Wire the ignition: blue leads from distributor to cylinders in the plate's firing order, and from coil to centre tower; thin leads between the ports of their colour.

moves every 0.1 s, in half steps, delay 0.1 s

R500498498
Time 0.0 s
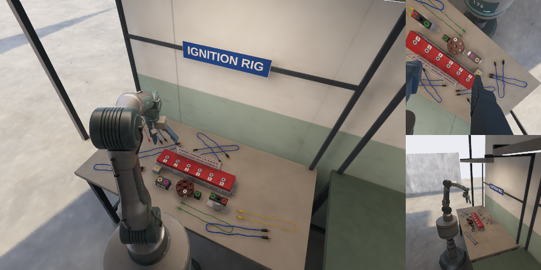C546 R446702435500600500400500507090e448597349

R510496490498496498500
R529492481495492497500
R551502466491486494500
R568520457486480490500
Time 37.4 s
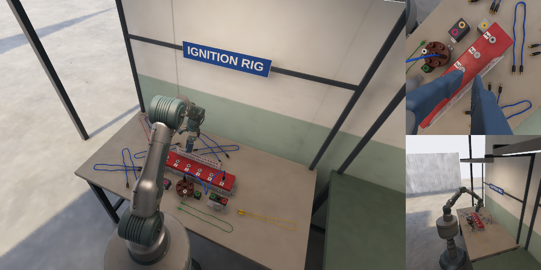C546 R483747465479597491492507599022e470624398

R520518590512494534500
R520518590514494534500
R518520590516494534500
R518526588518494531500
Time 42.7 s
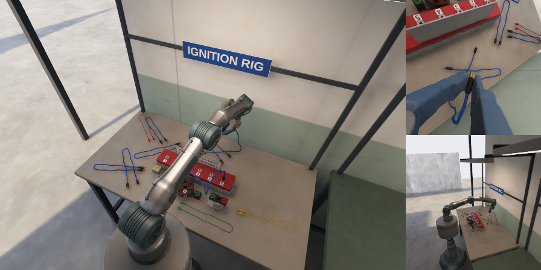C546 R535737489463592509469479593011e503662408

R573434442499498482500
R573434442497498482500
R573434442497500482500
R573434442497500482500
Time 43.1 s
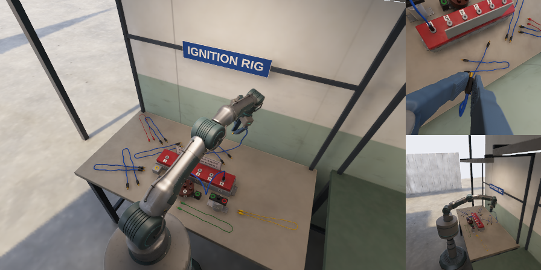C546 R551724478474596507465484592011e506653401

R573434442497502482500
R573434442495502483500
R573434442495502483500
R573434442495502483500
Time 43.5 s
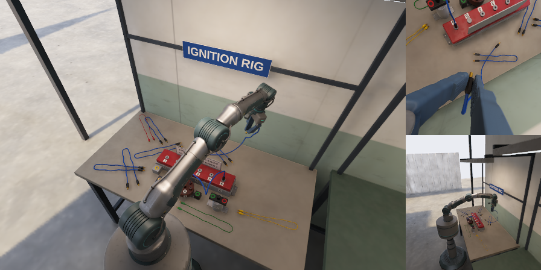C546 R567710466486599505465490593011e509648395

R569436445495502485500
R564446448495502485500
R553472458496504487500
R538494465496504491500
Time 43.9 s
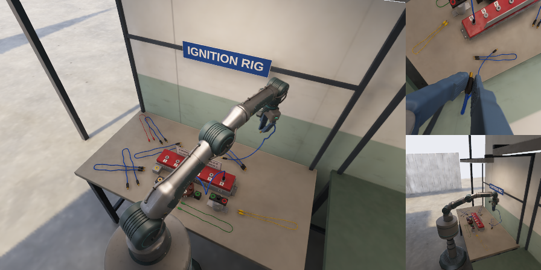C546 R581699456497600502466497594011e514648391

R519504480
R504500491499500496500
R497498496
hold
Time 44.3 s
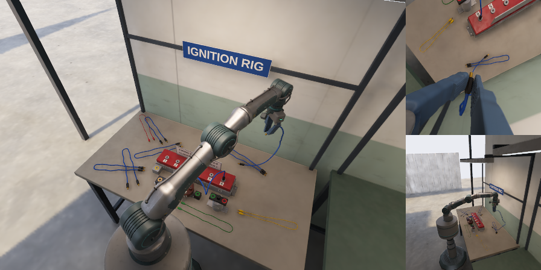C546 R586700453500600501467500594011e515649390

hold
hold
R495498495
R491498494
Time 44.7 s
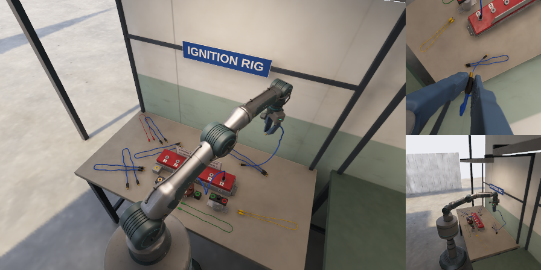C546 R586700453500600501467500594011e515649390

hold
hold
hold
R499474496499500494500
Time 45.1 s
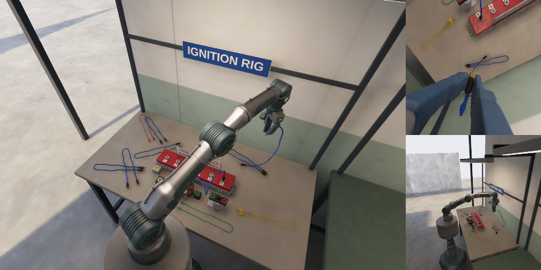C546 R585700452500600501467499594011e514647389

R501446492498502488500
R500418488496504480500
R503406485493504473500
R505396485490502467500
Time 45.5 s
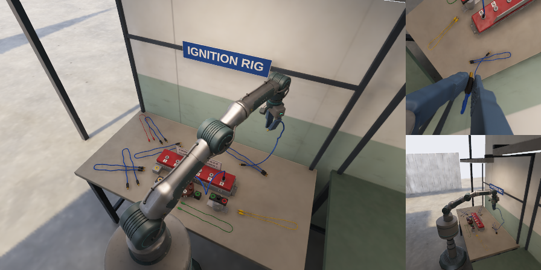C546 R586688451510600499469504595011e512643389

R507394484490500465500
R509392484487498464500
R509390482487496464500
R507390484488494466500
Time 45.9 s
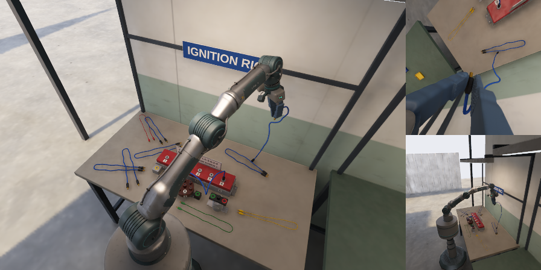C546 R588667448533594491471519594011e505636389

R507390482486490468500
R505398481487488472500
R504412477488488476500
R502440467490488477500
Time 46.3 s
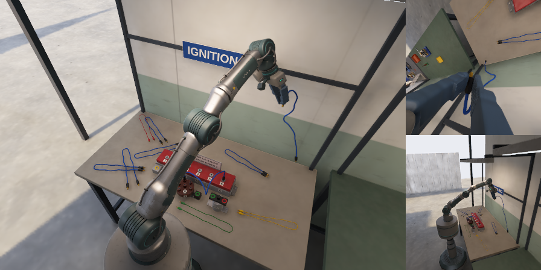C546 R590645445553584486470534589011e500633390

R499468462491488483500
R495486470496492491500
hold
R500502498
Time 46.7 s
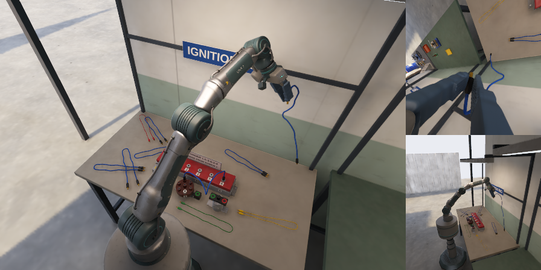C546 R591639439562577486468541585011e492621381

hold
hold
hold
R495496497
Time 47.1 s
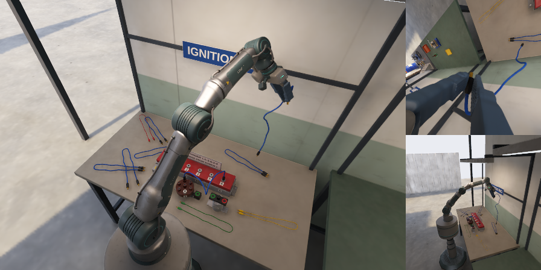C546 R591640440562577486468541585011e492620381

R496496499
hold
hold
hold
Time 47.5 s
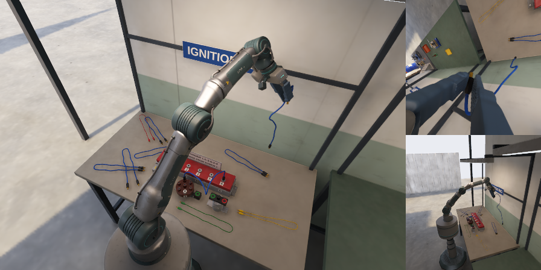C546 R591639440562577486468541585011e492621381

hold
hold
hold
hold
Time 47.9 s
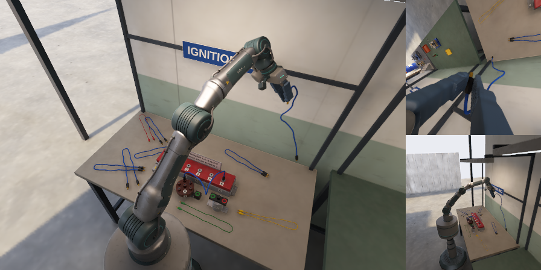C546 R591639440562577486468541585011e492621381

hold
hold
hold
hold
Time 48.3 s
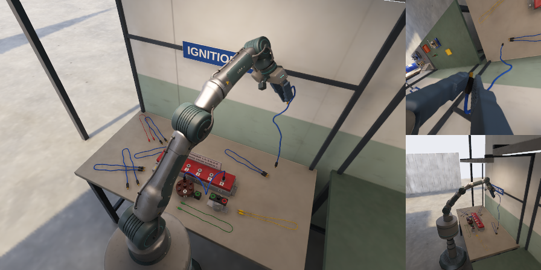C546 R591639440562577486468541585011e492621381

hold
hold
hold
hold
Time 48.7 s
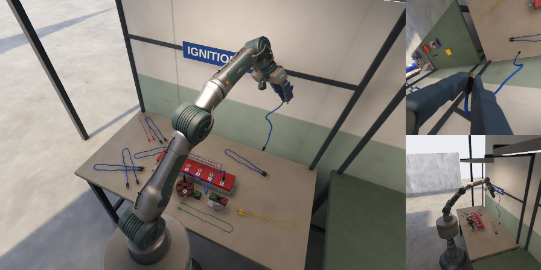C546 R591639440562577486468541585011e492621381

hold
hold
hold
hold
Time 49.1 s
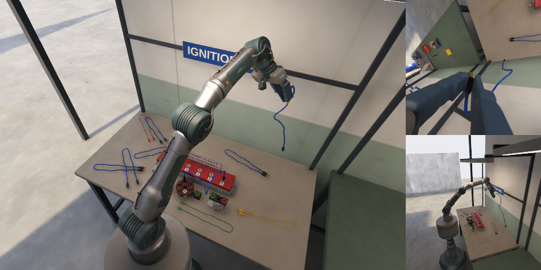C546 R591639440562577486468541585011e492621381

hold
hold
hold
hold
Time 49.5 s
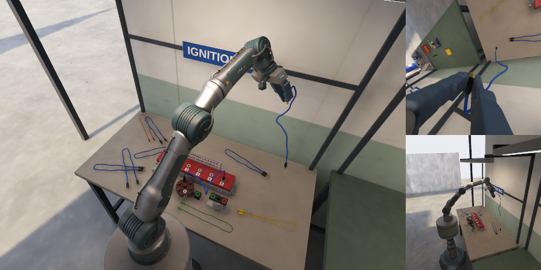C546 R591639440562577486468541585011e492621381

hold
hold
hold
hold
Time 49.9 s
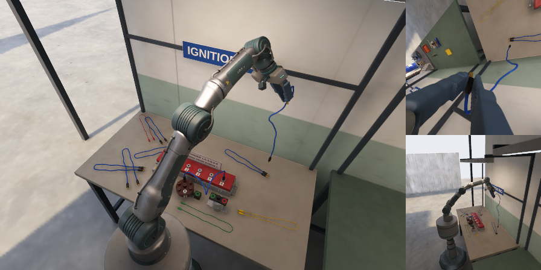C546 R591639440562577486468541585011e492621381

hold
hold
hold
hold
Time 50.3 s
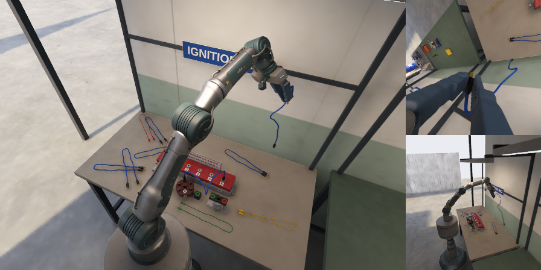C546 R591639440562577486468541585011e492621381

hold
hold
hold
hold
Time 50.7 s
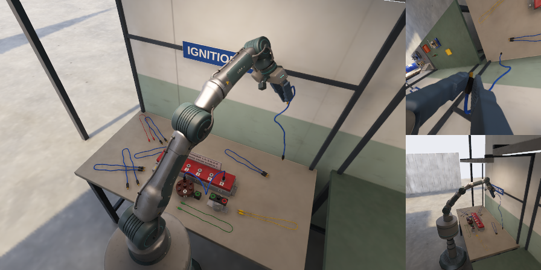C546 R591639440562577486468541585011e492621381

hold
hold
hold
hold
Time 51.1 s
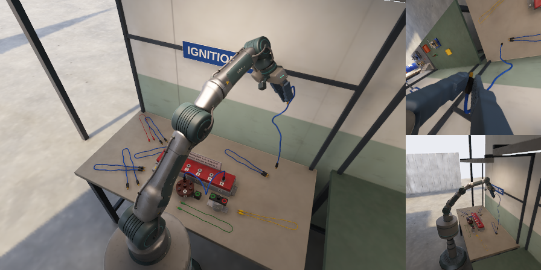C546 R591639440562577486468541585011e492621381

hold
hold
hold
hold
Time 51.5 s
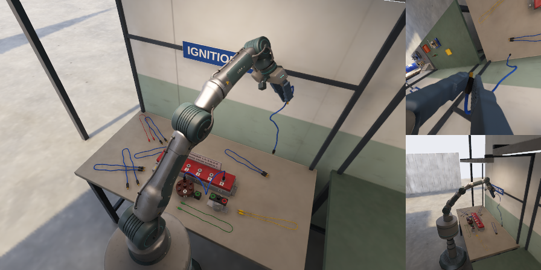C546 R591639440562577486468541585011e492621381

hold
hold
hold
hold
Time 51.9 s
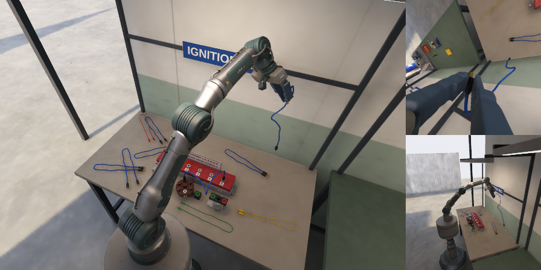C546 R591639440562577486468541585011e492621381

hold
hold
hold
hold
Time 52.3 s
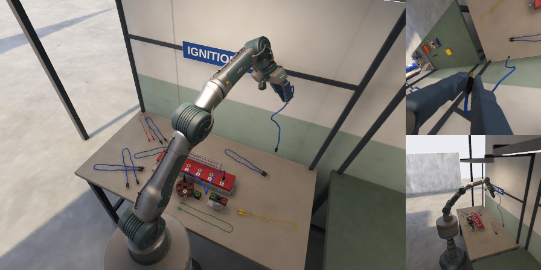C546 R591639440562577486468541585011e492621381

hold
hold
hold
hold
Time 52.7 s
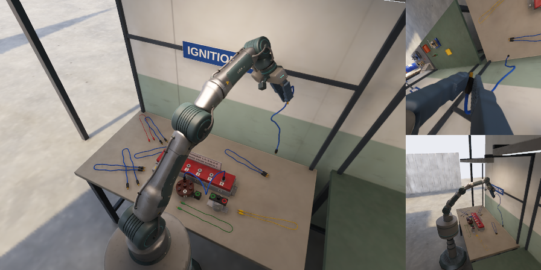C546 R591639440562577486468541585011e492621381

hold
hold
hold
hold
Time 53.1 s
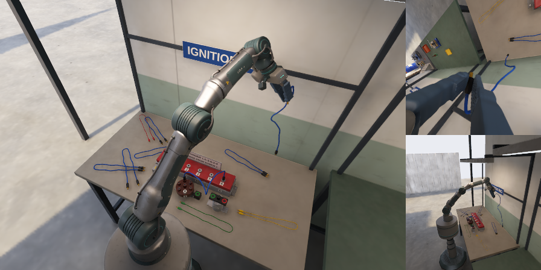C546 R591639440562577486468541585011e492621381

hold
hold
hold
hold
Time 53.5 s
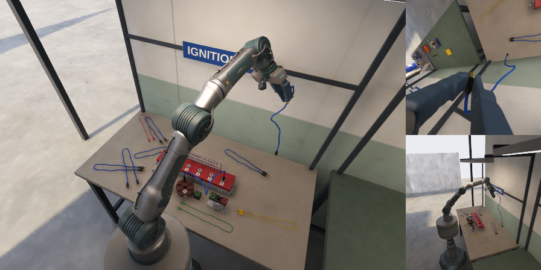C546 R591639440562577486468541585011e492621381

R501494482499494494500
R503498463498488488500
R506512442499482484500
R508534433499476482500
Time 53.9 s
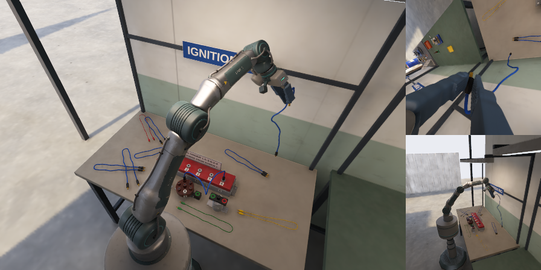C546 R592640436566574488466544583011e488615376

R511552427497472482500
R510562421497470482500
R509566417495468485500
R506568418494466489500
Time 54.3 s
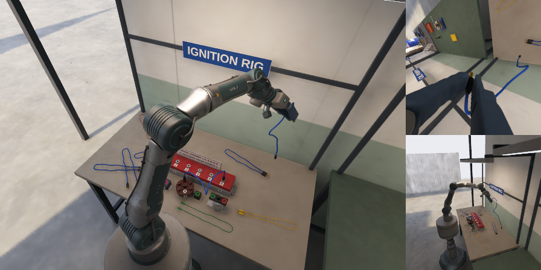C546 R595651420577564501456551574011e477603358

R490574431495464493500
R468580449495464493500
R445584467495464495500
R432586482496466499500
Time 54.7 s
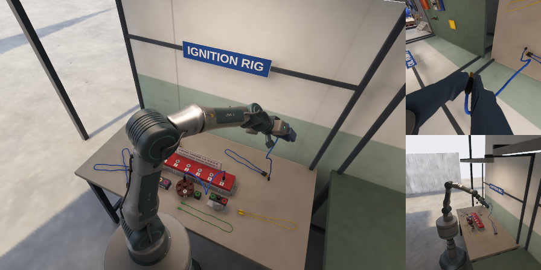C546 R592667408578559518443557559011e469598345

R425586487497466505500
R425588487497464507500
R425590487498464511500
R425592487498464513500
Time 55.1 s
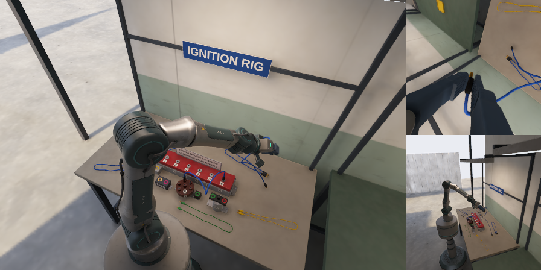C546 R577685405570562536429557540011e463596340

R425590489499464514500
R425590487501466518500
R427588487502466520500
R428584486502466522500
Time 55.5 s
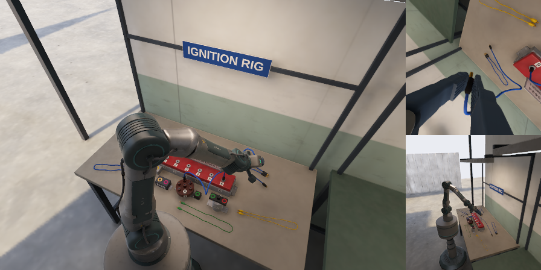C546 R562704403552569551415549521011e465596338

R430578486502468524500
R430576486503468526500
R431574488503470528500
R433572488505470528500
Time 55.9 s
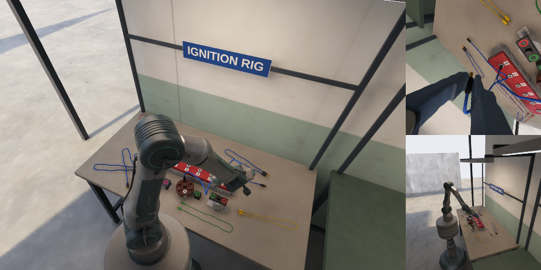C546 R548721401527575561406534500011e474599340

R435570487507472527500
R436568485507474527500
R436566485507474529500
R439564487507476529500
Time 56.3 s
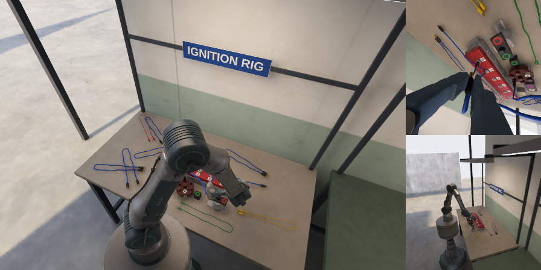C546 R535736398499574567403515482011e489604342

R445562488509478527500
R454560490508482521500
R466554492505488515500
R477546494502492510500
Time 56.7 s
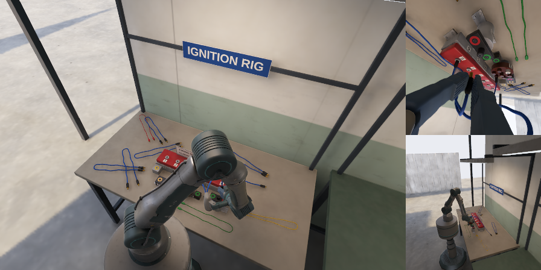C546 R525749396476568569405499468011e507615344

R487528496501496506500
R493512497
hold
hold
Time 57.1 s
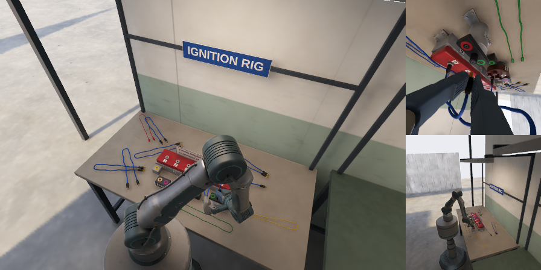C546 R523755396472567569406496466011e515621345

hold
hold
R500498498
R502498500
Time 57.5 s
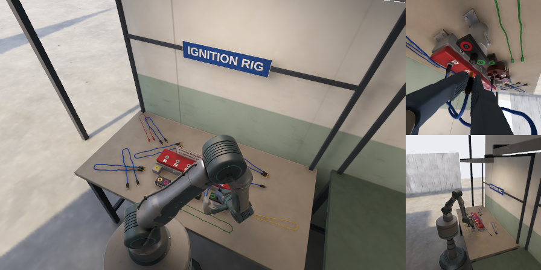C546 R523755396472567569406496466011e514621345

hold
hold
hold
R497514496
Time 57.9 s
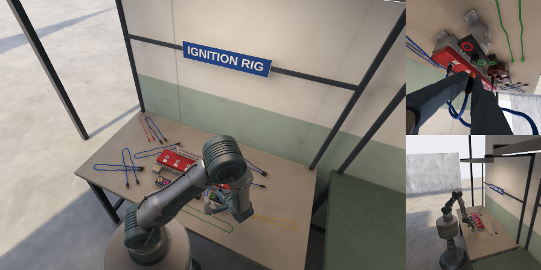C546 R523755396472567569406496466011e515621345

R497530496502500500500
R497530496
R499518496
R497510496
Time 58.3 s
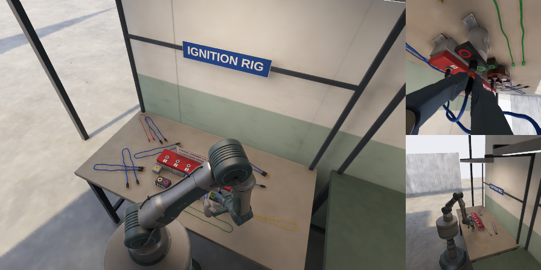C546 R523760396472566570406496466011e519625346

R498506498
R496504499
hold
R498500498
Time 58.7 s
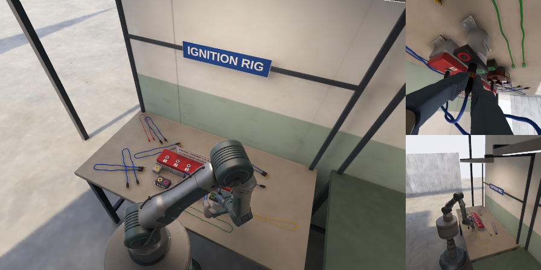C546 R523762396472566570406496466011e520627346

R500500498
R500500500
R498502500
hold
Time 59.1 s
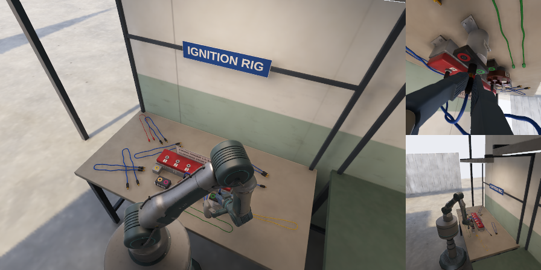C546 R523762396472566570406496466011e521627346

R498500498
hold
hold
R499506494485500495500
R499510492472500489500
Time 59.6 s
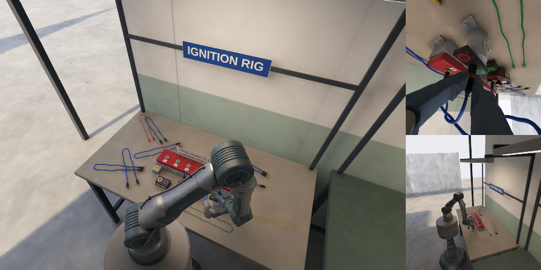C546 R523762396472567569406496466011e521627346

R501510492463498484500
R501510492463498486500
R501516494474500490500
R500522498
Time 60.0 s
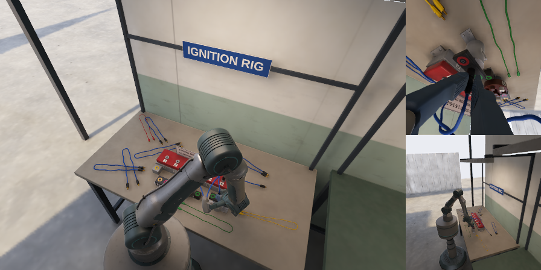C546 R524763394478583552406496466011e512620351

R498524500
R498520500
R496520501
hold
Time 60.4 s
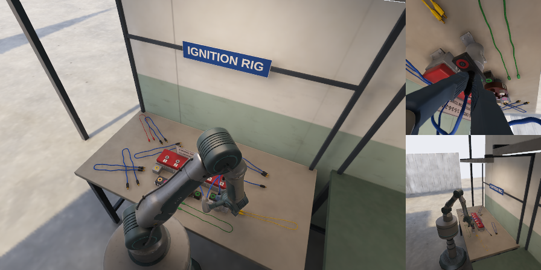C546 R524765394479583551406497466011e512621352

R496516503
hold
R496514503
R496510501
R498504500
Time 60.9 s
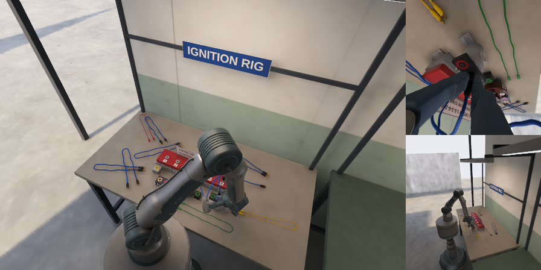C546 R524765394479584551406497466010e512621353

R498498498
R498494498
hold
R498492498
